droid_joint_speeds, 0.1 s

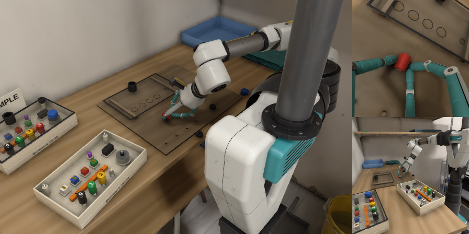R joints 81 70 -87 139 -136 77 -14, 475 -220 24, 60 -1 -80, -1 -100 0, 20, tips 0 -35 200, 6 4 200, -6 3 200. Torso joints 317. Base. Camera -127 376 711, 54 -55 -64, -71 -70 0

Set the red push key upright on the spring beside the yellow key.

[0.00, 0.00, 0.00, 0.00, 0.00, 0.00, 0.00, 0.90, 0.000, 0.036, 0.000, 0.000, 0.000, 0.000, 0.000, 0.000, 0.000, 0.000, 0.000, 0.000, 0.00]
